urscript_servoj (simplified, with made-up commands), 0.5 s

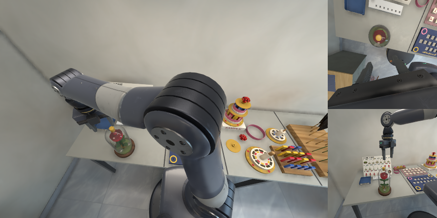R joints -67 29 67 0 83 38, 247 447 399, 0 0 -100, 49 -87 0, 60. Torso joints 583. Base. Head 6 50. Camera 17 163 824, 64 6 -77, 10 -100 0
servoj([-1.1728, 0.5093, 1.1748, 0.0023, 1.4548, 0.6587])
rq_move(115)
set_torso([0.583])
set_base([0.000, 0.000, 0.0000])
set_head([0.0993, 0.8783])

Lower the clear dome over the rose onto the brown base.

halt
